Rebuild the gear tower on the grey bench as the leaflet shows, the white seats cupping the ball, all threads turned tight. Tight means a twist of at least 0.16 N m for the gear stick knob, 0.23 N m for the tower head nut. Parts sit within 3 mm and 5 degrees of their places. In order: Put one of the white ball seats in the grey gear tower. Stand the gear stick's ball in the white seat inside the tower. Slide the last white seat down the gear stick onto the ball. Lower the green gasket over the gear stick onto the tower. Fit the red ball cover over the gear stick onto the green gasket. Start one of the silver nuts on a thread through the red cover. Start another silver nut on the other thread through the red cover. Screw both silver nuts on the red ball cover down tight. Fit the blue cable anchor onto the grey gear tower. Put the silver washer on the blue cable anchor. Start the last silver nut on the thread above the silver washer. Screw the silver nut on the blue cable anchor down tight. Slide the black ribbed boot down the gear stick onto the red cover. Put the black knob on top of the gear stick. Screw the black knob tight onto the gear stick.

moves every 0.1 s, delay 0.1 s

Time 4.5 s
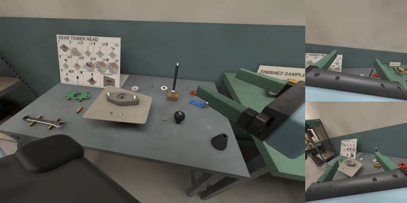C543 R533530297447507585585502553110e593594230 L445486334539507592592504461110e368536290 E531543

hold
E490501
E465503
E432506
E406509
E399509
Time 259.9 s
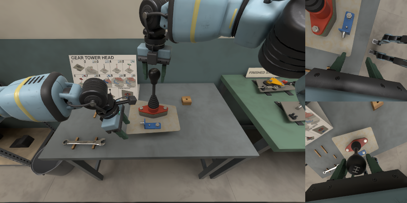C546 R502569348500600500599500486059e559513295 L473609311526597502506500400060e388548283 E500546

R500500500500452500500e500504501
R499500500501451500500
R499499500501451501500
R500500500500451501500
R501500500500452501500
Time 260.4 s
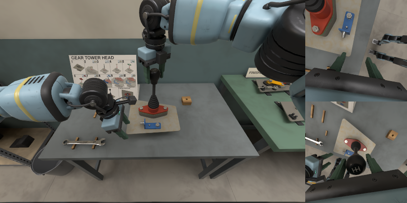C546 R502569348501600500578500562059e560516297 L473609312526597502506500400060e388548283 E500546

R500501500501452501500
R500500500501452501500
R500500500501451500500e501502500
R500500500501452500500
R500500500500452500500
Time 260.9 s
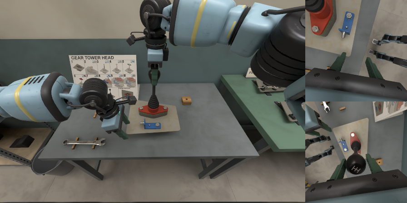C546 R502569348500600500500500600059e561519297 L473609311526597502506500400060e388548283 E500546

R500500500500452501500
R500500500500451501500
R501500500501451501500
R500500500501455500500
R500500500500472500500
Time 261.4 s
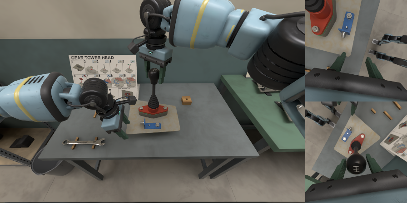C546 R502569348500600500417500555059e561522298 L473609311526597502506500400060e388548283 E500546

R499500500500493500486
R500500500500518500500
R500500500500538499500e499494499
R500500500499547499500
R500500500499548500500
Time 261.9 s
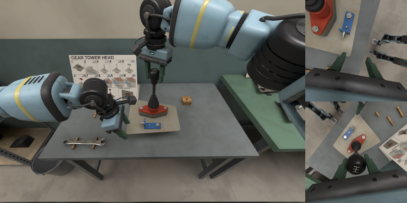C546 R502570348500600500418500558049e561522298 L473609312526597502506500400060e388548283 E500546

R500500500500549500500
R500500501500547500500
R500500501500535500500
R500500501501523500500e499494499
R500500501501517500500
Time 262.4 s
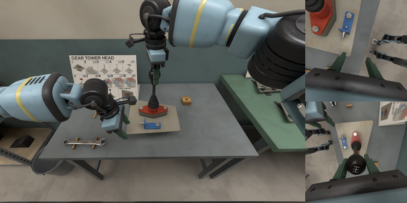C546 R502570348500600499486501599049e560521298 L473610312526597502506500400060e388548283 E500546

R500500501501516500500
R500500501501516500500
R500500501501518500500
R500500501501529499500
R500500501501539499500
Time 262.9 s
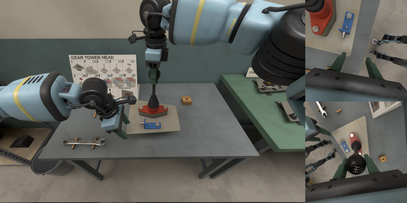C546 R502569348500600499518501598049e560518297 L473609311526597502506500400060e387547283 E500546

R500500501501534499500
R501500501501523499500
R501500501501517499500
R501500501501516499500
R500500501501516499500
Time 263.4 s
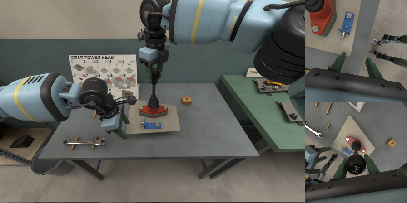C546 R502569348500600499565501576049e560517297 L473609311526597502506500400060e388547283 E500546

R500500501501518499500
R500500501500529499500
R501500501500539499500
R501500500500534499500e497492498
R500499500500523499500
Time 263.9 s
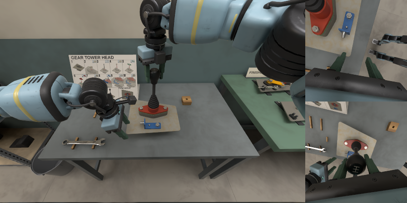C546 R502569348500600499593501538049e560516296 L473609311526597502506500400060e388547283 E500546

R500499500500517499500
R500499500500516499500
R500499500500516499500
R500499500500518499500
R501499500500529499500
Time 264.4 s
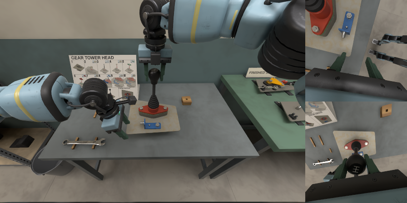C546 R502569348500600500600500505049e559514295 L473609311526597502506500400060e388548283 E500546

R501499500500538499500
R500499500500527500500
R500499500500509500510
R500499500500495500500
R500499500500488500500
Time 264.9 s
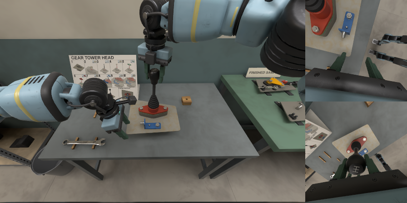C546 R502569348500600500592500460049e558512295 L473609311526597502506500400060e388548283 E500546

R500501500500485500500
R500501500500484500500
R500501500500483500500
R500500500500481501500
R500500500501471501500
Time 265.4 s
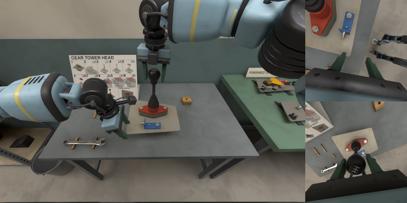C546 R502569348501600500599499486059e558514295 L473609311526597502506500400060e388548283 E500546

R500500500501459501500
R500500500501453500500
R500500500501452500500e501503501
R500500500500452500500
R500500500500451501500
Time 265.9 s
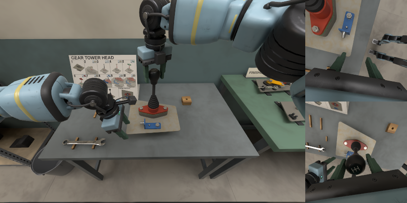C546 R502569348500600500584500555059e560516296 L473609311526597502506500400060e388548283 E500546

R500500500500451501500
R501500500501452501500
R500500500501452501500
R500500500501452500500
R500500500500452500500e499502500
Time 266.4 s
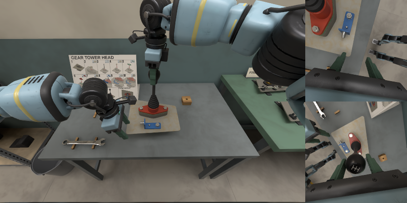C546 R502569348500600500518500598059e561519297 L473609311526597502506500400060e387548283 E500546

R500500500500452500500
R500500500501451501500
R500501500500451501500
R500500501500452501500
R499500500500455500500
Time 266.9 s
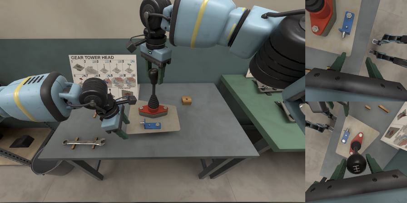C546 R502569348500600500428500569059e561521298 L473609311526597502506500400060e387548283 E500546

R500500500501472500500
hold
R501500500500499500500
hold
hold
